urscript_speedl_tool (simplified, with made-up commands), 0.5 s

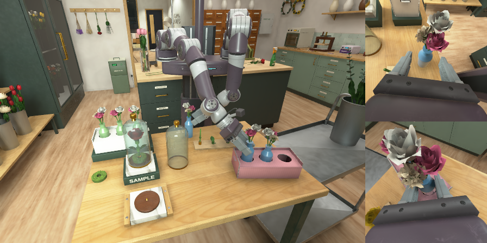R 250 429 591, 66 64 -40, -52 0 -85, 43. L 55 428 852, -78 62 7, 8 -1 100, 70. Base. Camera 535, -1 46 89, 100 2 0

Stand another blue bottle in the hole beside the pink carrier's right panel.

right: speedl(in_tool([-0.031, 0.000, 0.025, 0.00, 0.00, 0.00]), a=5)
right: rq_move(167)
left: speedl(in_tool([0.000, -0.001, 0.066, 0.00, -0.01, -0.01]), a=5)
left: rq_move(113)
set_base([0.000, 0.000, 0.000])
